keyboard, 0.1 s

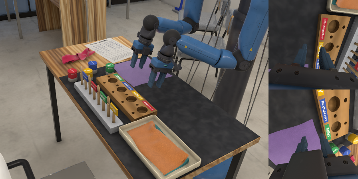R 52 686 1245, -23 97 -10, -87 -25 -42, 38. L 131 686 1075, -24 97 -11, -87 -26 -42, 36. Base. Camera 790, 3 56 83, 100 -6 0

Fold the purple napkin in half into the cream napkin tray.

R> a2 f2 w17 q1 l1 z2 L> d1 f2 w18 i1 q1 l1
